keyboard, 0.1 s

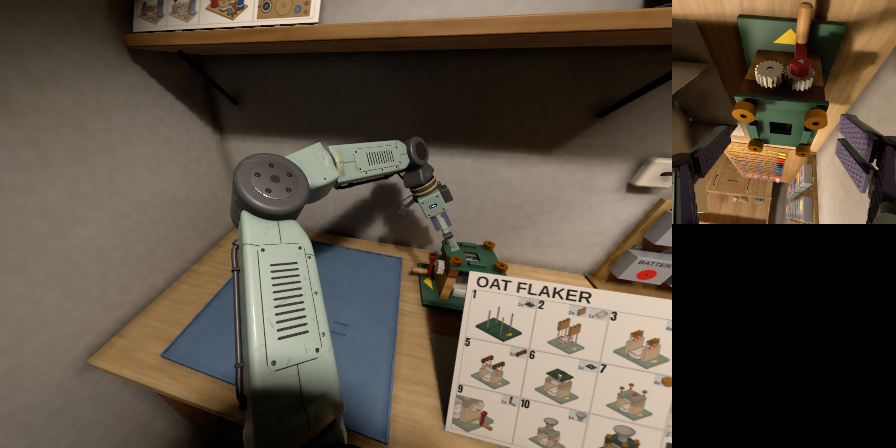R 301 361 480, 54 82 -18, 18 10 98, 106. Base. Camera 550, 0 56 83, 100 0 0

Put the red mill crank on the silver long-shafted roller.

> d12 r1 s5 i2 e1 j5 z14
